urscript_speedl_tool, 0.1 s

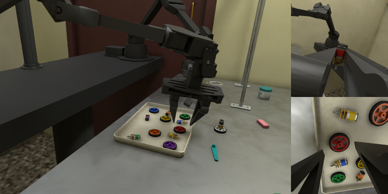R 112 254 516, -12 98 19, -99 -13 4, 44. L 94 80 722, -83 -18 -53, -54 -3 84, 11. Camera 296, 1 35 94, 100 -4 0

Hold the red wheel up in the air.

speedl(in_tool([0.007, -0.006, 0.013, 0.02, -0.13, -1.56]), a=5) # right
rq_move(89) # right
speedl(in_tool([0.000, 0.000, 0.000, 0.00, 0.00, 0.00]), a=5) # left
rq_move(251) # left
